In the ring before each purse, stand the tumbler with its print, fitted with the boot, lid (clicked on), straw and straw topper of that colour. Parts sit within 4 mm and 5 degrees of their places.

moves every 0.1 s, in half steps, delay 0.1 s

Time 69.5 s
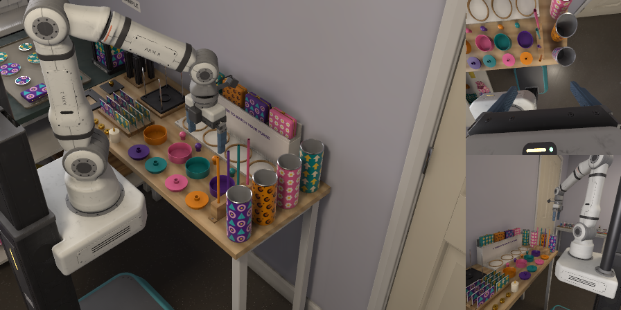C541 R483757561499600500567500426110e399661554

hold
B496500500
B486500500
B476500500
B472500500
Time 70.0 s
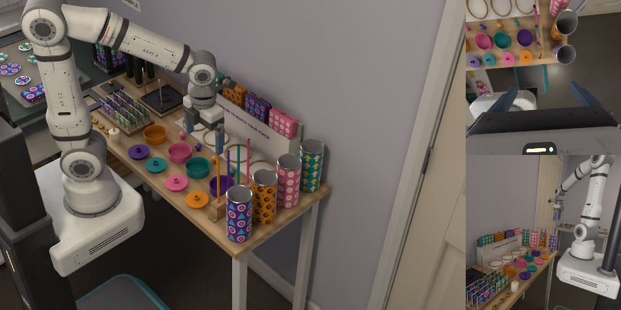C541 R481757559499600500567500426110e397661553

B477500500
hold
hold
hold
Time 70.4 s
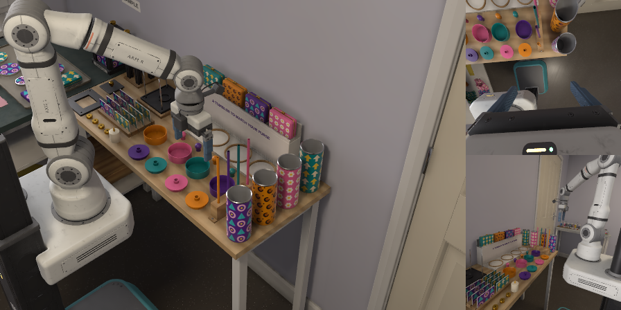C541 R475757553500600500567500426110e390661547

hold
hold
hold
hold
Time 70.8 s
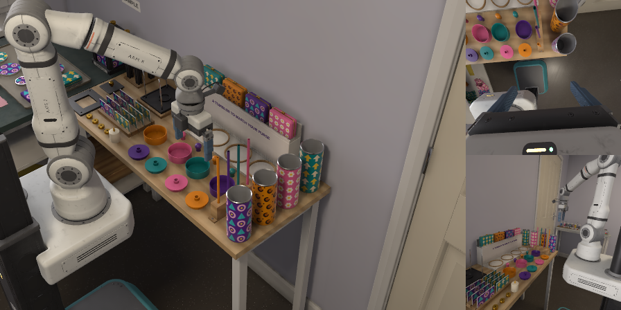C541 R475757554499600500567500426110e390661547

hold
hold
R500510500e500510500
R500526500e500526500
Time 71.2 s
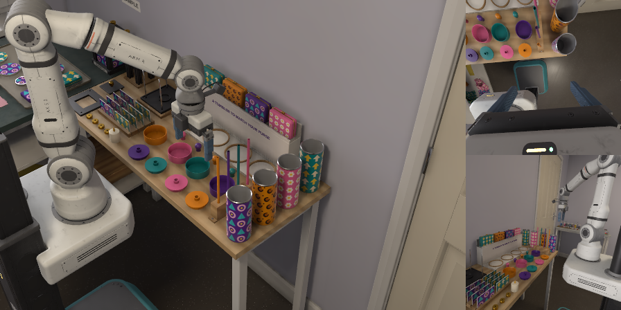C541 R475757554499600500567500426110e390661547

R500542500e502540500
R500550500e502544500
R500552500e504544500
R500546500e502544500
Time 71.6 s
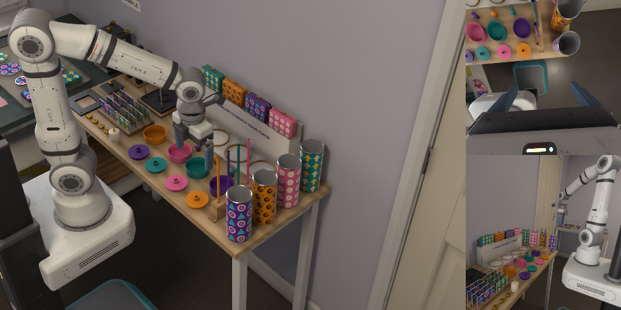C541 R475766554499600500567501426110e391668547

R500532500e496544500
R500514500e494528500
hold
hold
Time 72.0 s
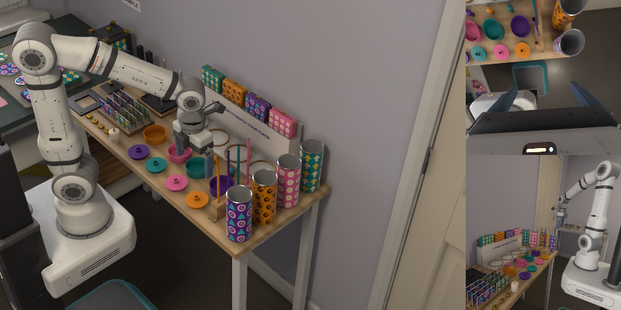C541 R475772554499600500567500426110e390676547

hold
hold
R510500504500500500484
R522502509
R544502517
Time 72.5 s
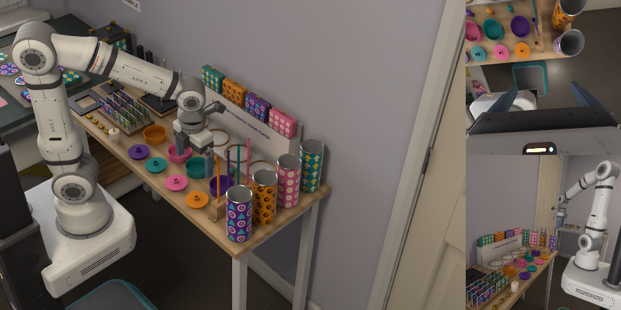C541 R476772554500600500567500426110e391676547

R563502522
R585502530
R599506535
R607508537
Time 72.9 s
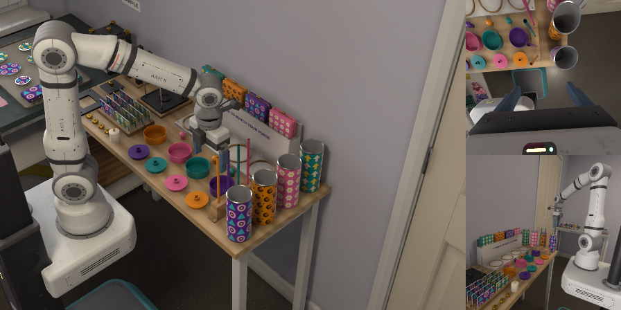C541 R488772558499600500567501426094e404676548

R607510539
R605518541
R601526543
R597536547
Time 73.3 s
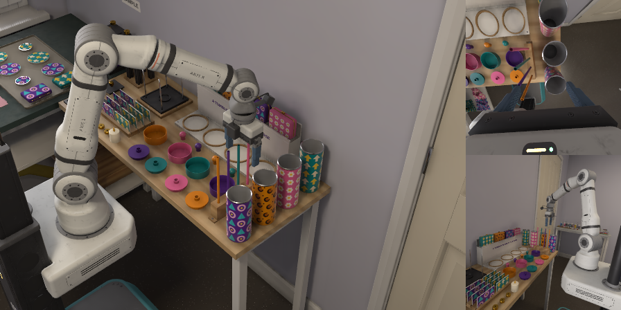C541 R510775566499600500567501426094e426681552

R593542550
R589548552
R585550552
R573548544
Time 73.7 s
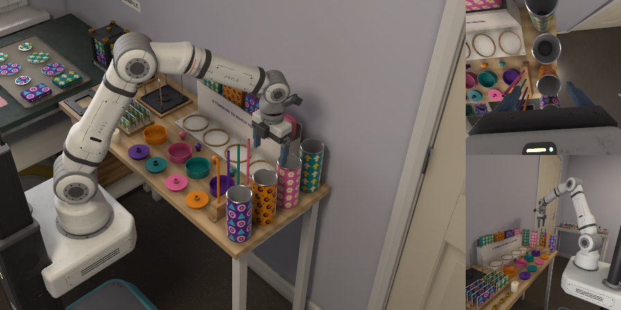C541 R530783577499600500567501426094e446690558

R557544535
R537534523
R520522513
R508510504
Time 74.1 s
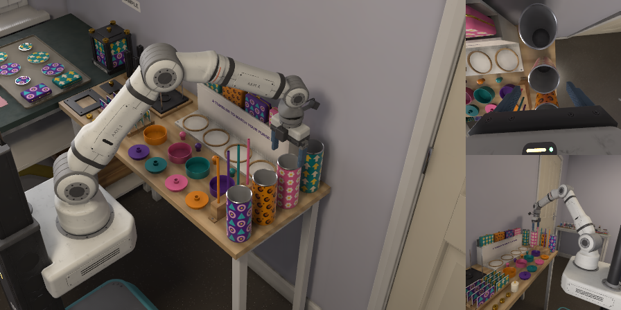C541 R542792584499600500567501426094e459700563

R502502500500500498500
R500500500
hold
hold
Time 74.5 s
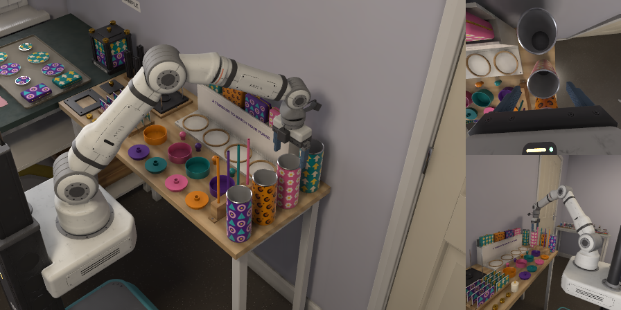C541 R544794585500600500567500426094e460701564

hold
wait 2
R500506498
R500516498
R502532498
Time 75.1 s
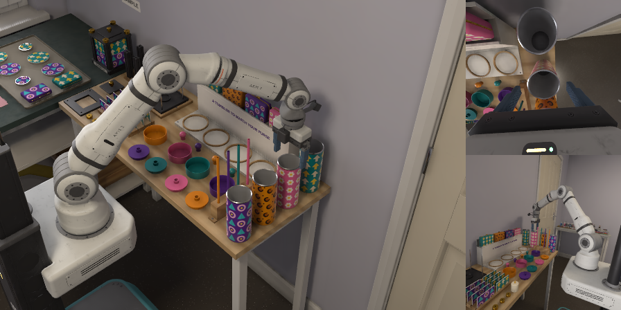C541 R544795585500600500567500426094e460701564

R502546500
R500564500
R500572500
R500568500
